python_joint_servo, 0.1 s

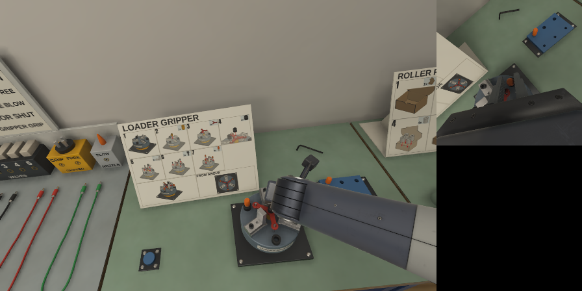R joints -38 25 100 138 -46 88, 480 189 141, 51 -21 -83, -38 -92 0, 23. Torso joints 524. Base. Camera 173 343 683, 69 4 -72, -4 -99 -10
arm.servo_j([-0.657, 0.435, 1.739, 2.402, -0.797, 1.536])
arm.gripper.move(0.023)
torso.move(0.524)
base.move(0.000, 0.000, 0.000)

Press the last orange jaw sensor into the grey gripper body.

arm.servo_j([-0.655, 0.417, 1.733, 2.418, -0.813, 1.512])
arm.gripper.move(0.030)
